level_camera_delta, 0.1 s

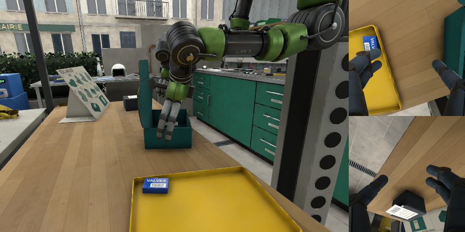R -55 193 1088, -14 98 12, -45 4 -89, 65, tips 0 -42 146, 12 41 147, -12 40 146. L -21 197 523, -25 97 -2, 18 7 98, 87, tips 0 53 145, 12 -51 147, -12 -52 147. Base. Camera 316, -1 29 96, 100 2 0

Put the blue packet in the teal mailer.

R500500500500500500499t500500500i500501500m500500500 L493507472509456495501t500500500i500500500m500500500 B500500500
